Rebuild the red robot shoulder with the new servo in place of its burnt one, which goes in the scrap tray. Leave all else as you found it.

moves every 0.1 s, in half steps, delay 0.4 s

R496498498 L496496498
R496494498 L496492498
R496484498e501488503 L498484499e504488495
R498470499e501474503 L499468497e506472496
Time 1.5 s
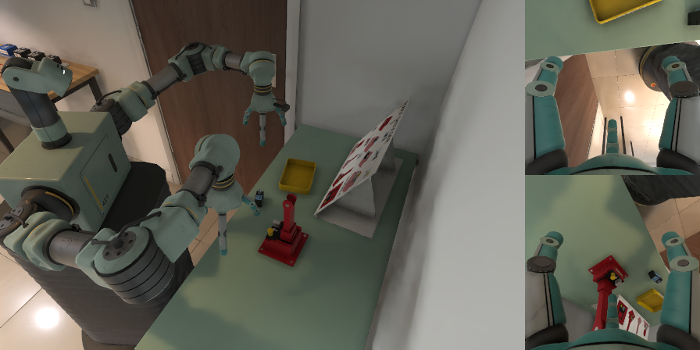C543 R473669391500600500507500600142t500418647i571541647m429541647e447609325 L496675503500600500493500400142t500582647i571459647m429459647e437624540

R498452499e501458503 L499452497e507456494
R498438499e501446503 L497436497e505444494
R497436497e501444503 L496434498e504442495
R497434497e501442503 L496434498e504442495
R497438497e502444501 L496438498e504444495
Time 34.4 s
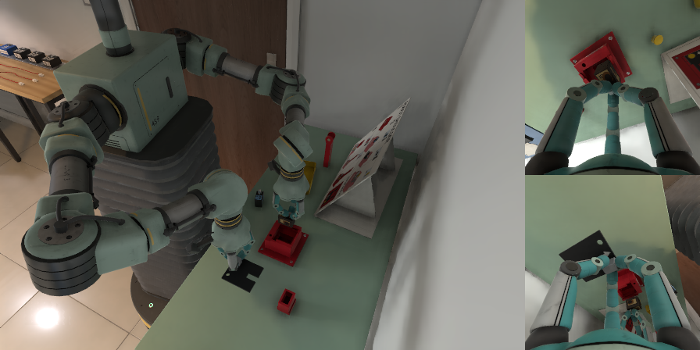C543 R478673368500600500495500600012t500486646i511506646m487507646e427596323 L515680412500600499545500589003t500507646i509495647m490496647e514622481

L530524643
L530526643
L530526643
R498498504 L530528643502500501500i487504493
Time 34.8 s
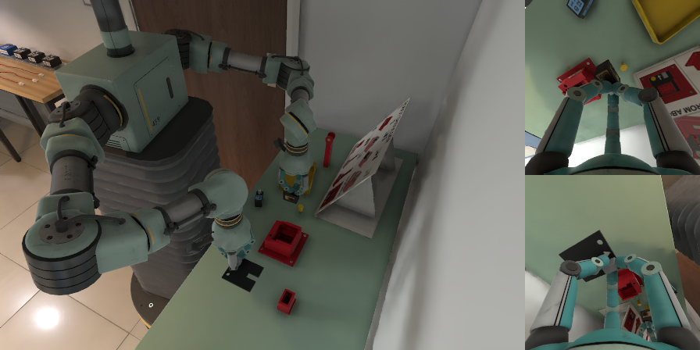C543 R478673368500600500495500600012t500486646i511506646m487507646e427596323 L520679434500600499545501589003t500507646i509496646m490496647e519621502

L526530632
L523532615m514505492
L516534582
L510534551
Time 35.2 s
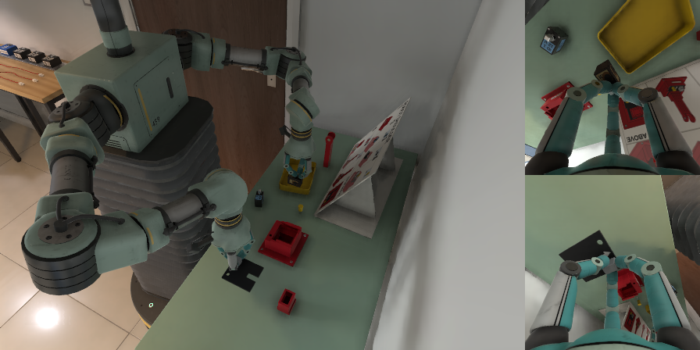C543 R478673368500600500495500600012t500486646i511506646m487507646e426596323 L524683453500600499545500589003t500507646i509496646m490496647e518623523

L505524524
hold
hold
hold
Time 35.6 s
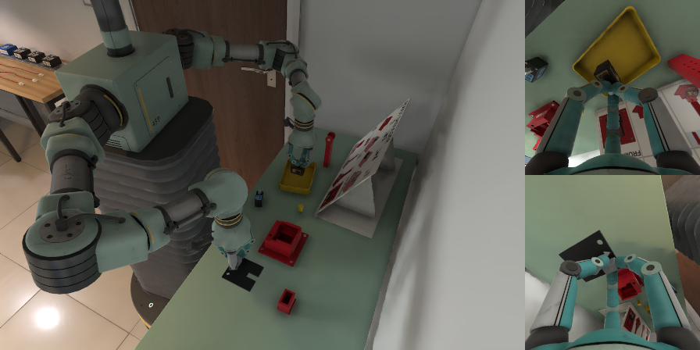C543 R478673368500600500495500600012t500486646i511506646m487507646e426596323 L528689472500600500545500589003t500507646i509495646m490496647e514624540

hold
Rt499509496i494495497
hold
L496496498i487504493m514504493
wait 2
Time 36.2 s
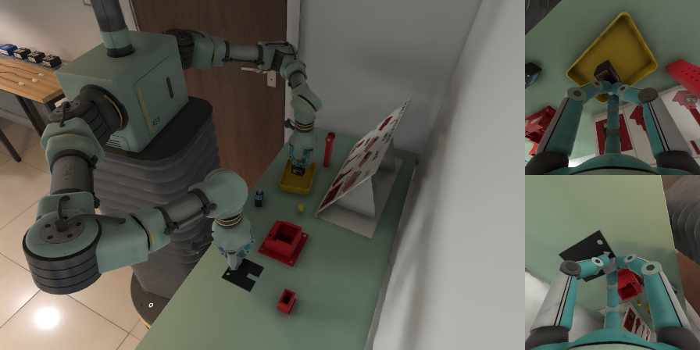C543 R478673368500600500495500600012t500486646i511506646m487507646e427596323 L529692474500600500545500589003t500507646i509495646m490496647e513626543

hold
hold
L498510504496500500500
L498524504493500501500
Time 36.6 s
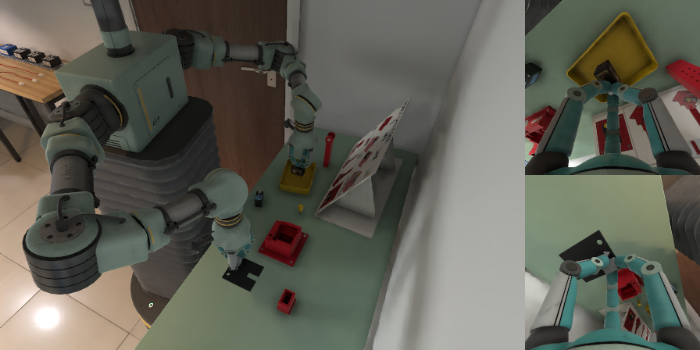C543 R478673368500600500495500600012t500486646i511506646m487507646e427596323 L529692474500600500545500589003t500507646i509495646m490495647e513626542

L498542505493500501500
L498550504
Rt499510495 L498542504
L499530502498500499500t500496498i490502495m510503495
Lt500499499i496501498m504501498
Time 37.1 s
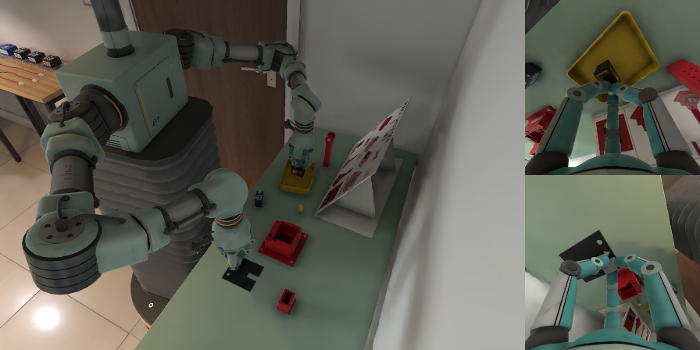C543 R478673368500600500495500600012t500486646i511506646m487507646e427596323 L529693474500600499545501589003t500507646i509495646m490495647e512627543

Lt500501500i501500500m499500500
Lt500502500i502499500m498499500
L499504502t500503500i503498500m497498500
L497492501t500505500i503497500m496497500
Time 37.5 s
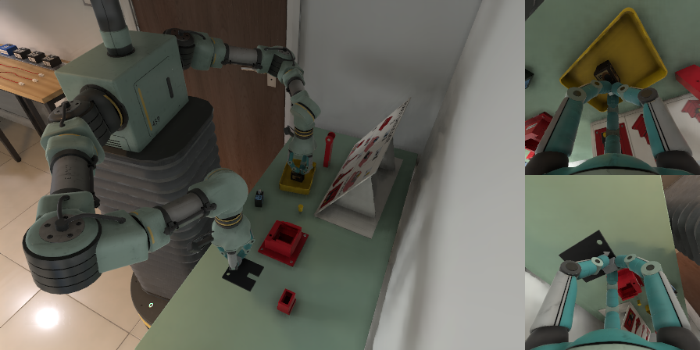C543 R478673368500600500495500600012t500486646i511506646m487507646e427596323 L529699474499600497545503589003t500507646i509495646m490495647e511631544

L494478499500504500500t500507501i504496501m496497501
L478458490500524500500t500507501i504496501m496496501
L458444477501546498500t500506501i504497501m496497501
L428446459503570499500t500505500m497498500
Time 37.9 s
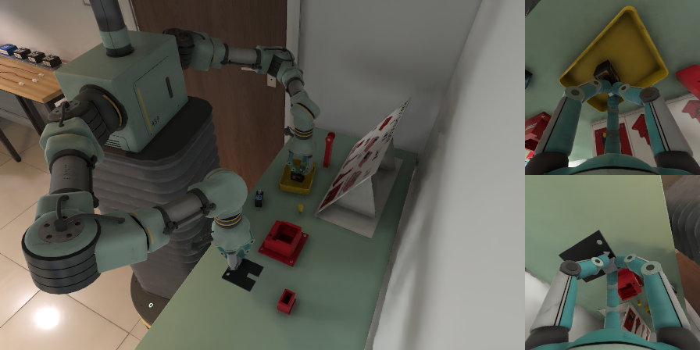C543 R478673368500600500495500600012t500486646i511506646m487507646e427596323 L529700474500600496545504589006t500508645i511495646m489495646e511631544

L406456445503586499500i502499500
L397468436503596499500t500502500
L396476438503602499500
L396478438503604499500
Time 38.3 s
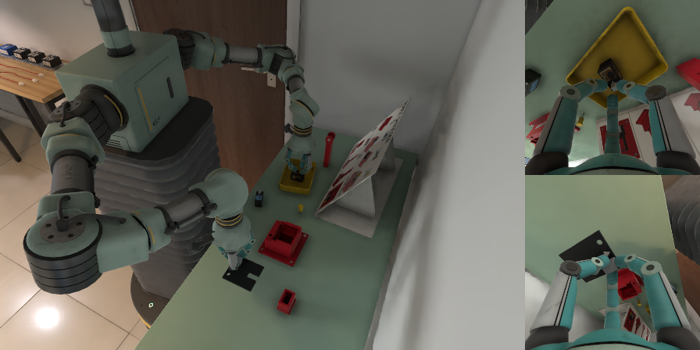C543 R478673368500600500495500600012t500486646i511506646m487507646e427596323 L527696473499600496553504585019t500517646i515491647m485491647e512629544

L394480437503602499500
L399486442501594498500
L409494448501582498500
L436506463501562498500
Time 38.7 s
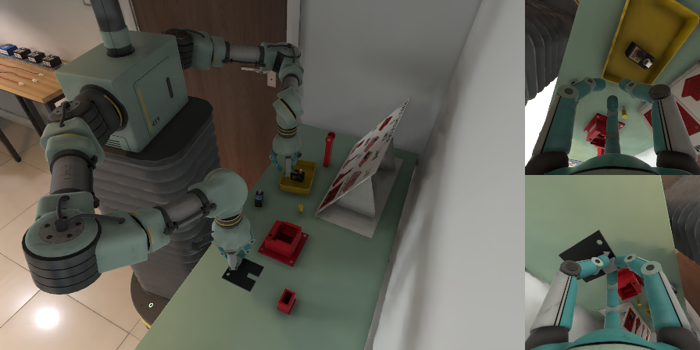C543 R478673368500600500495500600012t500486646i511506646m487507646e427596323 L512690464499600498586502551024t500520646i517490647m483490647e516624535

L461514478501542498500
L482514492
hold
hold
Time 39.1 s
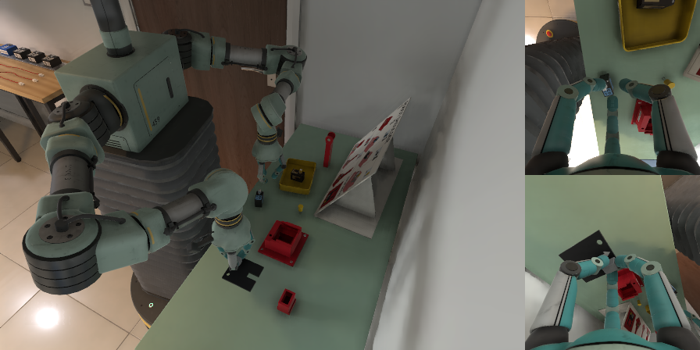C543 R478673368500600500495500600012t500486646i511506646m487507646e427596323 L497688454500600500600500501024t500520646i517490647m483490647e519621521

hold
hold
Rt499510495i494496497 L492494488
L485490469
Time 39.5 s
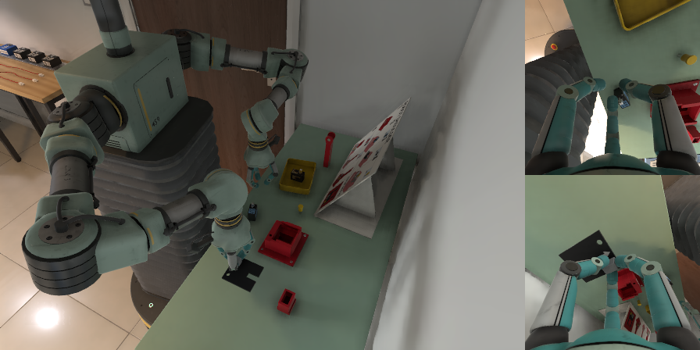C543 R478673368500600500495500600012t500486646i511506646m487507646e427596323 L493690451500600500599500483024t500520646i517490647m483490647e519622515

L472484439
L463482416499498502500
L463494420
L472508439
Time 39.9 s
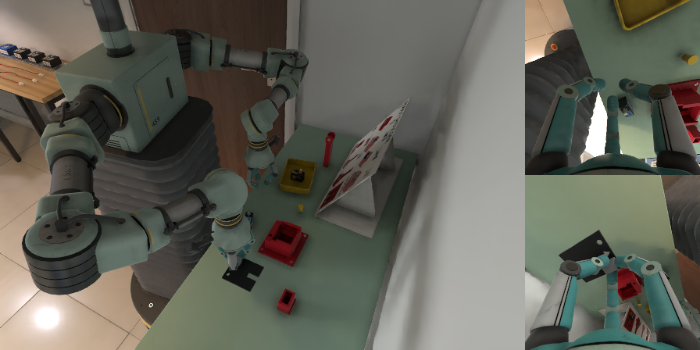C543 R478673368500600500495500600012t500486646i511506646m487507646e427596323 L492690451500600500598500483024t500520646i517490647m483490647e519622515

L483514470
hold
hold
L499498502
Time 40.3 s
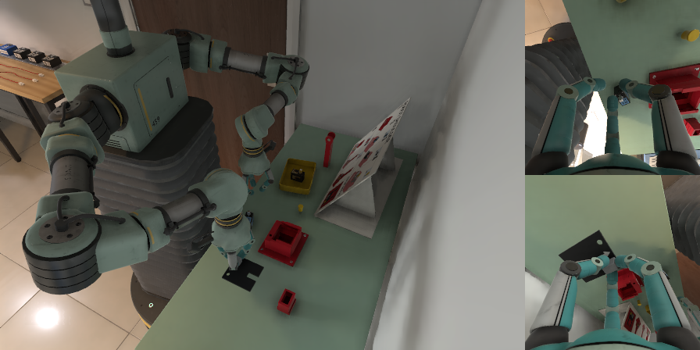C543 R478673368500600500495500600012t500486646i511506646m487507646e427596323 L488688440500600500599500483024t500520646i517490647m483490647e519622503

hold
hold
L495492491
L491488481
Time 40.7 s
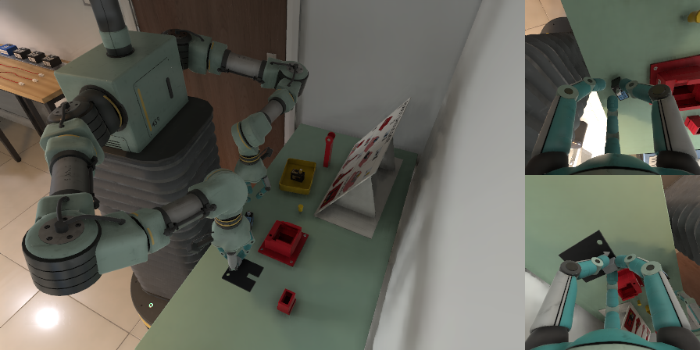C543 R478673368500600500495500600012t500486646i511506646m487507646e427596323 L486690436499600500599501484024t500520646i517490647m483490647e518624498

L486484463
L481484450499502497500
L482496457
L487508470
